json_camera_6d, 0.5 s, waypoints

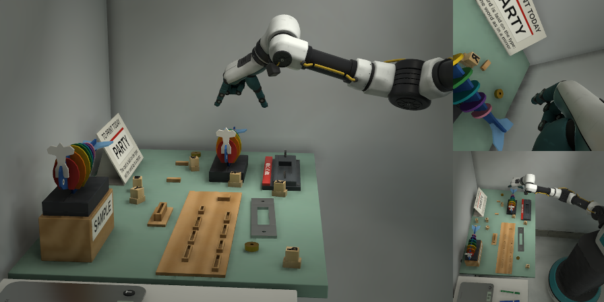R 34 -119 1868, 4 73 68, -99 -3 10, 71, tips 15 -12 123, 15 105 124, 7 44 75, -10 40 66, -21 39 60. Base. Camera 1326, 0 -96 -26
{"arm": {"position": [0.034, -0.119, 1.868], "rotation": [-0.092, 0.683, -0.725, -0.995, -0.031, 0.097], "gripper": 0.071, "thumb": [0.015, -0.012, 0.123], "index": [0.015, 0.105, 0.124], "middle": [0.007, 0.044, 0.075], "ring": [-0.010, 0.040, 0.066], "little": [-0.021, 0.039, 0.060]}, "base": [0.000, 0.000, 0.000]}

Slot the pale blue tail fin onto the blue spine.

{"done": true}
